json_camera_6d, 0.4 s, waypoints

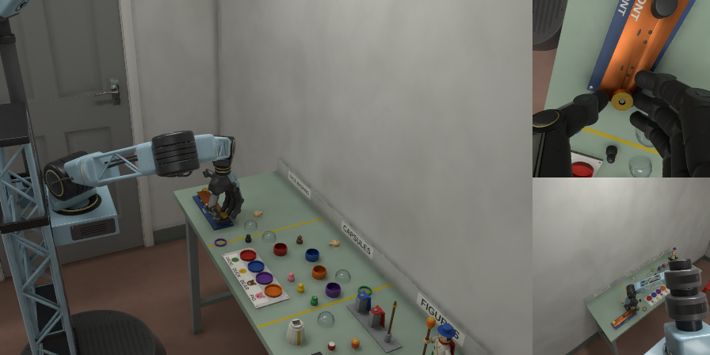R -163 135 2024, -2 88 47, 69 -33 65, 30, tips 0 -29 176, 30 24 178, 0 25 178, -30 24 178. Base. Camera 1138, 2 -88 -47
{"arm": {"position": [-0.163, 0.135, 2.024], "rotation": [-0.727, -0.341, 0.596, 0.686, -0.329, 0.648], "gripper": 0.030, "thumb": [0.000, -0.029, 0.176], "index": [0.030, 0.024, 0.178], "middle": [0.000, 0.025, 0.178], "ring": [-0.030, 0.024, 0.178]}, "base": [0.000, 0.000, 0.000]}

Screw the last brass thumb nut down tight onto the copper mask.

{"arm": {"position": [-0.161, 0.136, 2.023], "rotation": [-0.781, -0.311, 0.541, 0.624, -0.357, 0.695], "gripper": 0.023, "thumb": [0.000, -0.023, 0.175], "index": [0.030, 0.023, 0.178], "middle": [0.000, 0.022, 0.178], "ring": [-0.030, 0.020, 0.177]}, "base": [0.000, 0.000, 0.000]}
